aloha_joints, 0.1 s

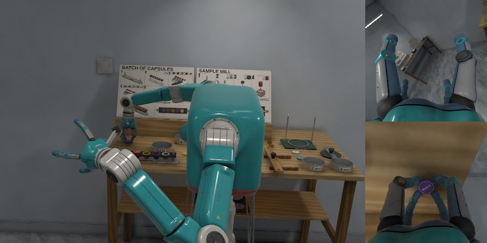R joints 49 67 -59 50 91 -73 29, 482 -606 20, 1 1 -100, 78 -63 -1, 33, tips 0 -22 123, 22 0 123, 0 24 123, -24 0 123. L joints 1 54 35 123 -72 56 -115, 416 376 385, 72 -69 -7, -69 -72 2, 126, tips 0 73 123, 73 0 123, 0 -73 123, -73 0 123. Torso joints 460. Base. Camera 58 1449 844, 6 -94 -32, -100 -8 4
[0.015, 0.938, 0.605, 2.143, -1.260, 0.982, -2.008, 1.00, 0.000, 0.073, 0.123, 0.073, 0.000, 0.123, 0.000, -0.073, 0.123, -0.073, 0.000, 0.123, 0.854, 1.172, -1.035, 0.864, 1.591, -1.270, 0.505, 0.26, 0.000, -0.022, 0.123, 0.022, 0.000, 0.123, 0.000, 0.024, 0.123, -0.024, 0.000, 0.123, 0.460, 0.000, 0.000, 0.000]

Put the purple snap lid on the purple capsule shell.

[0.015, 0.939, 0.607, 2.143, -1.259, 0.982, -2.007, 1.00, 0.000, 0.073, 0.123, 0.073, 0.000, 0.123, 0.000, -0.073, 0.123, -0.073, 0.000, 0.123, 0.820, 1.292, -1.039, 1.120, 1.603, -1.263, 0.653, 0.14, 0.000, -0.016, 0.121, 0.014, 0.000, 0.120, 0.000, 0.017, 0.121, -0.019, 0.000, 0.121, 0.459, 0.000, 0.000, 0.001]
